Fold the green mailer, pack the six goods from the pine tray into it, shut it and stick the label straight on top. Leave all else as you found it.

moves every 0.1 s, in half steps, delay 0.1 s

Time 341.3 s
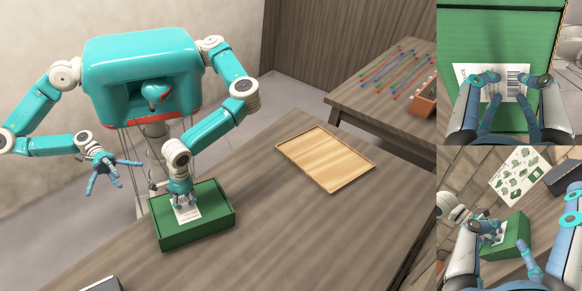C542 R414683410567514427491599510039t500474623i596500608m500526623r407500611e305674450 L463702405500600499407500537040t500527624i526500623m500474623r474500623e518630451

hold
hold
Lt500499499
Lr500500501
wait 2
L498486502
L500460504t500502500i502500501m500497501r498500500
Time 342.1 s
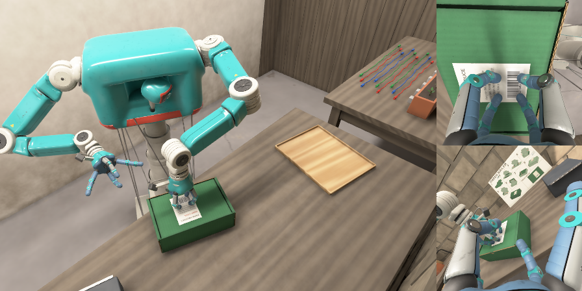C542 R413683410567514427491599510039t500474623i596500608m500526623r407500611e305674450 L463702405500600499407501537039t500526623i526500623m500474623r474500623e518630451

L514442510m500498501
L528444524t500504501i503500500m500497500r496500500
L544454537r497500500
L557466545t500504501i504500500m500496500r496500500
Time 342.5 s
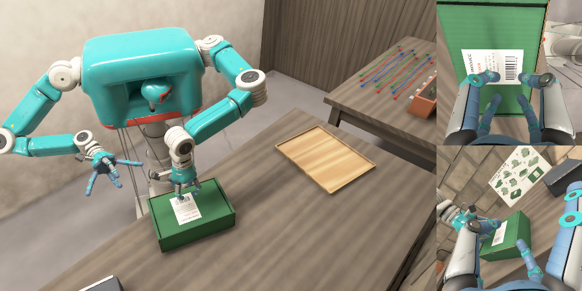C542 R414683409567514427491599510039t500474623i596500608m500526623r407500611e305674450 L468691409500600499407500538044t500529623i529500623m500471624r471500623e523624453

L563472549t500503500m500497500
L561472551502500500500t500503500i503500500m500497500r497500500
L561470551t500504500i504500500m500496500r496500500e559470547
L561472549
